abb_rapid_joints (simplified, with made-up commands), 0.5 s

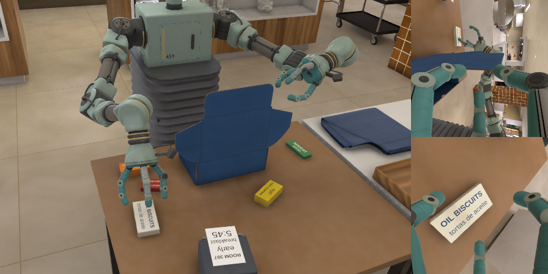R joints 64 28 -36 70 66 -102 117, 737 -312 77, 57 -6 -82, 31 -90 29, 105, tips 0 -61 147, 52 30 147, -52 30 147. L joints 73 30 -27 64 -103 101 -57, 647 145 302, 20 -94 -28, 44 -17 88, 45, tips 0 31 147, 26 -15 146, -27 -15 147. Torso joints 265. Base. Camera 1517 -486 815, -76 33 -56, 37 93 4
T_ROB_R: MoveAbsJ [64.1,27.7,-35.8,70.4,66.4,-102.1,116.6], v10, fine, tool0;
T_ROB_R: g_MoveTo 105.4;
T_ROB_R: Set_thumb [0.0,-61.5,147.1];
T_ROB_R: Set_index [52.3,30.1,147.0];
T_ROB_R: Set_middle [-52.3,30.1,147.0];
T_ROB_L: MoveAbsJ [73.3,29.5,-26.6,63.7,-103.0,100.6,-56.7], v10, fine, tool0;
T_ROB_L: g_MoveTo 45.1;
T_ROB_L: Set_thumb [0.0,30.6,146.9];
T_ROB_L: Set_index [26.5,-14.8,146.1];
T_ROB_L: Set_middle [-26.6,-15.3,146.8];
Set_torso [264.8];
Set_base [0.0,0.0,0.0];

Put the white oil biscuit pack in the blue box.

T_ROB_R: MoveAbsJ [64.1,27.8,-35.7,70.5,66.4,-102.2,116.6], v10, fine, tool0;
T_ROB_R: g_MoveTo 105.7;
T_ROB_R: Set_thumb [0.0,-61.4,147.3];
T_ROB_R: Set_index [52.7,30.2,147.0];
T_ROB_R: Set_middle [-52.7,30.2,147.0];
T_ROB_L: MoveAbsJ [74.2,27.4,-26.9,60.4,-102.4,100.9,-55.3], v30, fine, tool0;
T_ROB_L: g_MoveTo 45.3;
T_ROB_L: Set_thumb [0.0,31.0,146.7];
T_ROB_L: Set_index [26.9,-14.9,146.2];
T_ROB_L: Set_middle [-26.3,-15.1,146.2];
Set_base [0.0,-0.1,0.0];
